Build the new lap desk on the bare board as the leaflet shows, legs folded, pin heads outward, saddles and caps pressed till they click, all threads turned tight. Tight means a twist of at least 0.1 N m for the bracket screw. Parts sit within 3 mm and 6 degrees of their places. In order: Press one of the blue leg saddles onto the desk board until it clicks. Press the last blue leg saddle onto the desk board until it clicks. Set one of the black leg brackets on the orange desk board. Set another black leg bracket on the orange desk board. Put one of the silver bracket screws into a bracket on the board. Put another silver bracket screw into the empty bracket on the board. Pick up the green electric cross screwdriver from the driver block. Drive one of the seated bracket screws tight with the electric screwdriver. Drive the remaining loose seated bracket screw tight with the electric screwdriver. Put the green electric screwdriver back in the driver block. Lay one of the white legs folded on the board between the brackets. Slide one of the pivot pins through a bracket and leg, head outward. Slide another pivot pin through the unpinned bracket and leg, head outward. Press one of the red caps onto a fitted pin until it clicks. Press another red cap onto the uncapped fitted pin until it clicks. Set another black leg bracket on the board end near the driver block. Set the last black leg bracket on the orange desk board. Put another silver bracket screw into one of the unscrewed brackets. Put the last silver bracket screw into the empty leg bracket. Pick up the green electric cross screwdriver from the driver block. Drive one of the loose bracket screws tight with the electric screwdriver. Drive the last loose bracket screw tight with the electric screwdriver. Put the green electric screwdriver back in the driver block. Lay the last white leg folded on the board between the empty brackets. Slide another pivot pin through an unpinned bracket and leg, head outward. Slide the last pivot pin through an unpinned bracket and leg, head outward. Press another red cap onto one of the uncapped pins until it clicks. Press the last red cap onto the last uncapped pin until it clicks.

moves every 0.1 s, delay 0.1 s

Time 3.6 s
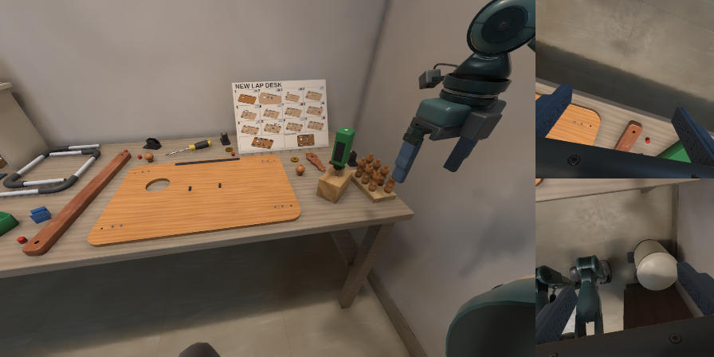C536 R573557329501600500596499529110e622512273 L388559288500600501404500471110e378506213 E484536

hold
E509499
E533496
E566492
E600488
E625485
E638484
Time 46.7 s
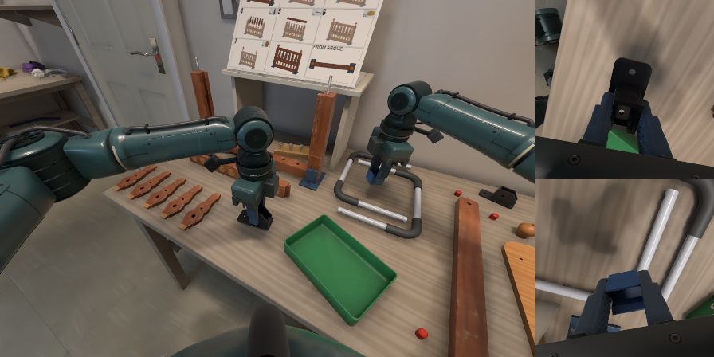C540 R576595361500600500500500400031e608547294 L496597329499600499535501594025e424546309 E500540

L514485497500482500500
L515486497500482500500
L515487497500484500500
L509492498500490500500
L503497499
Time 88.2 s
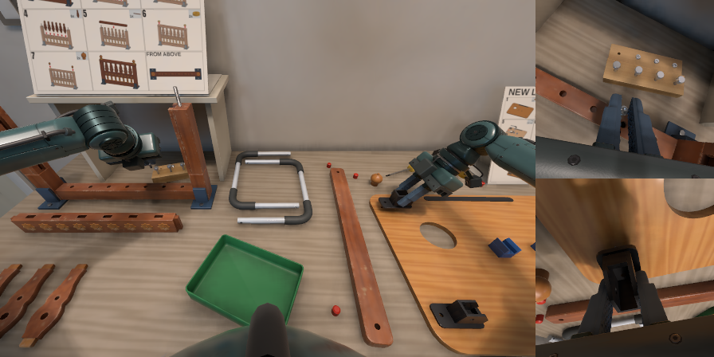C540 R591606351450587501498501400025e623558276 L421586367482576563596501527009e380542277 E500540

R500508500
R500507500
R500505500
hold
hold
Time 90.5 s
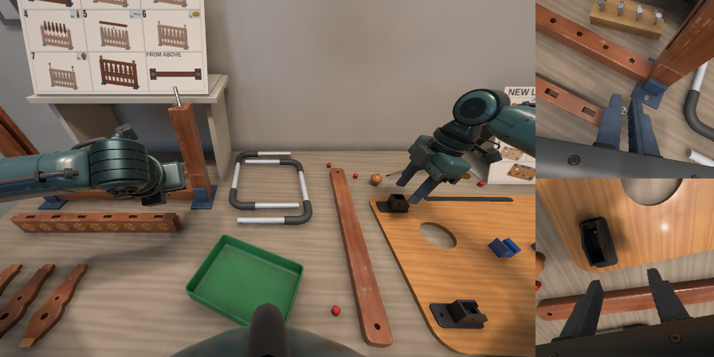C540 R586591342484599501499501400049e625549274 L443586340482576563596501527009e382542280 E500540

R489489482500500490500
R496496492
R500500499
hold
B500499499
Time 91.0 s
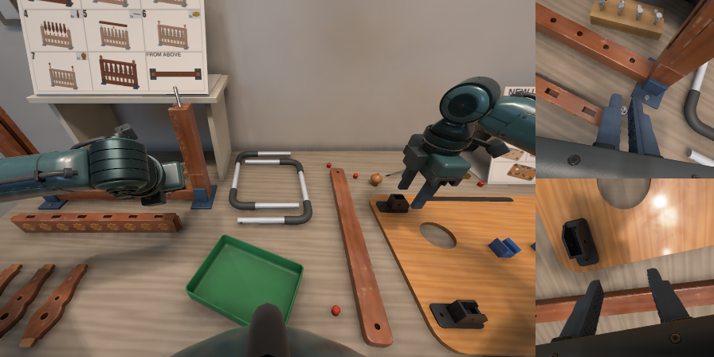C540 R582587335500600501499501400049e625547275 L443586340482576563596501527009e382542280 E500540

B497496490
B493490473
B487484454
B484480442
B483479438
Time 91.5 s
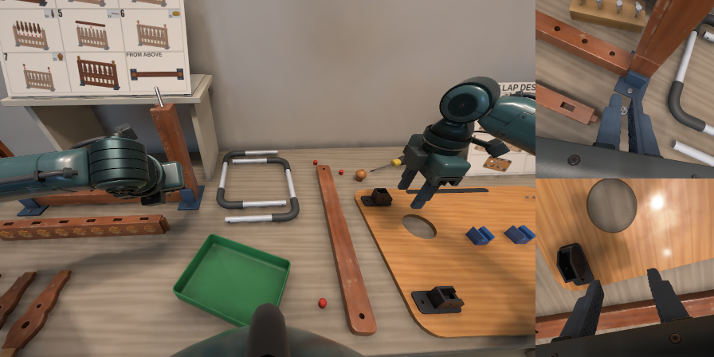C540 R582587335500600500499500400049e625547275 L443586340482576563596501527009e382542280 E500540

B484480442
B487484453
B492490471
hold
hold
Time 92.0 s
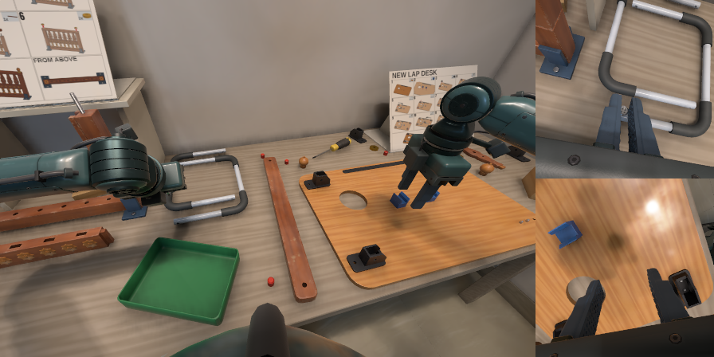C540 R582587335499600501499501400049e624547275 L443585340481576563596501527009e382542281 E500540

hold
hold
hold
L516502494497507500500
L533503489495514501500
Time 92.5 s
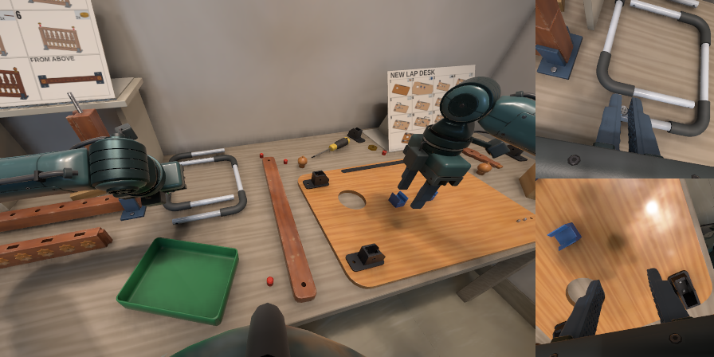C540 R582587335500600501499501400049e625547275 L443586340482576563596501527009e382542280 E500540

L541504486494518501500
L541504486494518500500
L541504486494518500500
L541504487495518500500
L541504487496519499500
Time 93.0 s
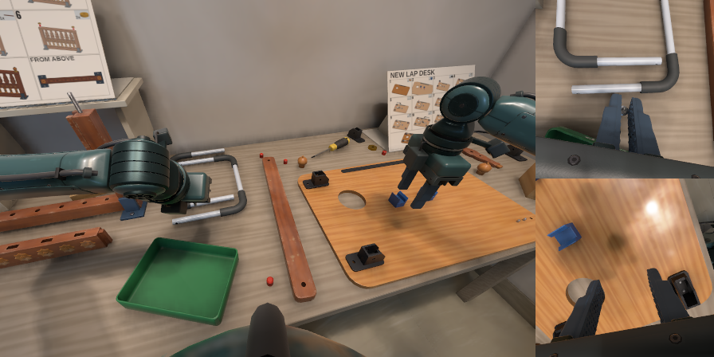C540 R582587335500600501499501400049e625547275 L463588334498582558600503498009e389542289 E500540

L540504487496519499500
L541505486497519499500
L542505486497518499500e521500516
L541505486498518499500e522500516
L541504487499519499500e523502515
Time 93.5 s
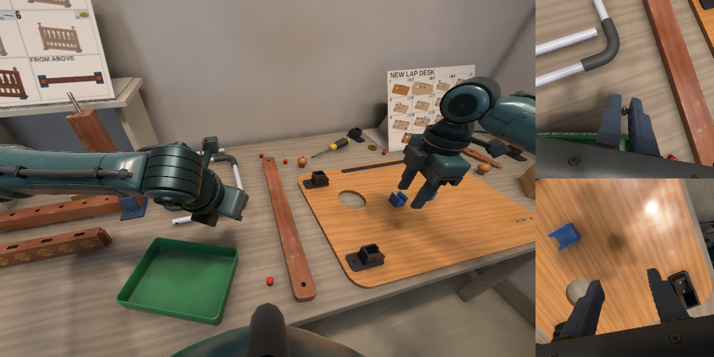C540 R582587335500600501499501400049e625547275 L484590326517585549594501465009e399542297 E500540

L542505487499519498500e523504514
L542506487499519498500
L542506488500518498500
L542506488500518497500
L542507488501519497500
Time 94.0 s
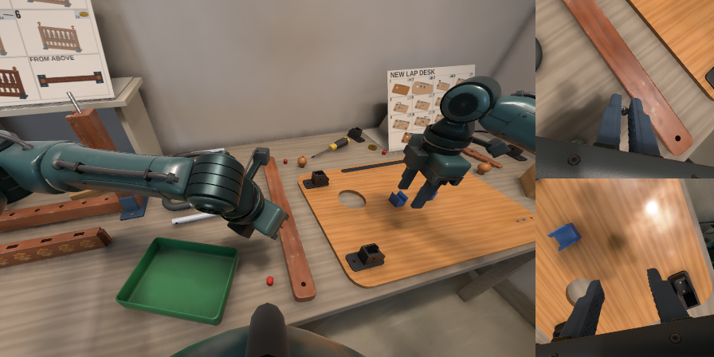C540 R582586335500600501499501400049e625547275 L506593320534585539576499435009e412544305 E500540

L541508488501519497500
L540509489502518496500
L539509490502518496500
L538510490503518496500
L538510491503518495500
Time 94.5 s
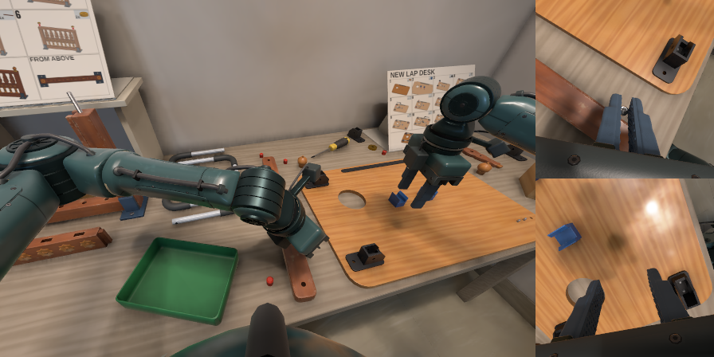C540 R582586335500600501499501400049e625547275 L528597314550582527550497414009e425549309 E500540

L536512492503518495500
L532512494504516495500
L520507496503510496500
hold
hold
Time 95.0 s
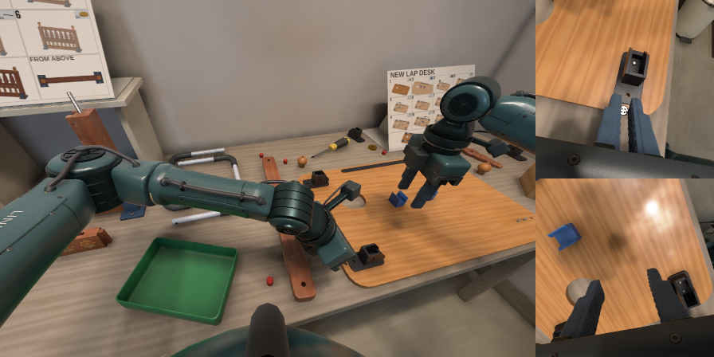C540 R582586335500600501499501400049e625547275 L545603310562577515524500403009e435554310 E500540

L499500501
L501501501
L509505501499500501500
L517509501498501501500
L517512501
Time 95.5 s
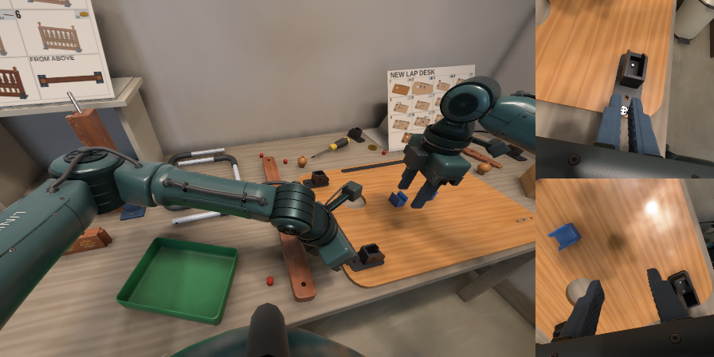C540 R582586335500600501499501400049e625547275 L546603310562577515524500403009e437554310 E500540

L511513501499500500500
L505509500
hold
hold
hold
